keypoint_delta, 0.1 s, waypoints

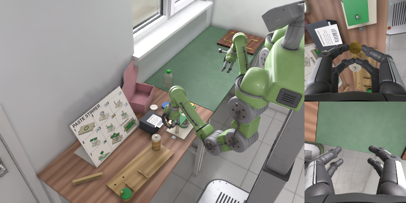R 501 1005 1491, -7 94 33, 28 -30 91, 66, tips 19 -41 147, 18 41 147, -18 41 147, -18 -41 146. L 98 1115 1056, -12 99 12, 67 17 -72, 24, tips 19 20 146, 18 -20 146, -18 -6 141, -18 6 141. Base. Camera 1275, 0 67 75, 100 0 0

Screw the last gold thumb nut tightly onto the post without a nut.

R500500500501498504498501495t500500500i500500500m500501500r500500500 L529509550519497493529510464t500487495i500519493m500504498r500496498 B500500500
